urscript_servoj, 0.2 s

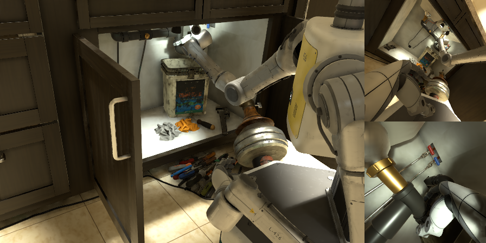R joints 28 31 37 75 -22 -49 105, 629 -826 421, 87 -31 -38, -34 -94 -1, 66, tips 12 10 134, 25 92 135, 7 91 135, -11 43 69. L joints -20 21 -31 135 75 -61 17, 232 -32 233, -57 -79 -24, -81 59 -2, 71, tips 11 -7 134, 25 -94 135, 6 -95 135, -11 -95 131. Torso joints 225. Base. Camera 255 788 820, 18 -87 -47, -97 -23 4
servoj([0.4871, 0.5438, 0.6469, 1.3094, -0.3859, -0.8550, 1.8280]) # right
rq_move(94) # right
set_thumb([0.012, 0.010, 0.134]) # right
set_index([0.025, 0.092, 0.135]) # right
set_middle([0.007, 0.091, 0.135]) # right
set_ring([-0.011, 0.043, 0.069]) # right
servoj([-0.3433, 0.3679, -0.5415, 2.3598, 1.3146, -1.0646, 0.3038]) # left
rq_move(79) # left
set_thumb([0.011, -0.007, 0.134]) # left
set_index([0.025, -0.094, 0.135]) # left
set_middle([0.006, -0.095, 0.135]) # left
set_ring([-0.011, -0.095, 0.131]) # left
set_torso([0.225])
set_base([0.000, 0.000, 0.0000])

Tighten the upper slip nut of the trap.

servoj([0.5944, 0.4887, 0.6555, 1.1724, -0.7995, -0.9350, 2.1353]) # right
set_middle([0.007, 0.092, 0.135]) # right
set_ring([-0.011, 0.043, 0.070]) # right
servoj([-0.3438, 0.3678, -0.5414, 2.3613, 1.3139, -1.0647, 0.3050]) # left
set_base([0.000, 0.000, 0.0002])
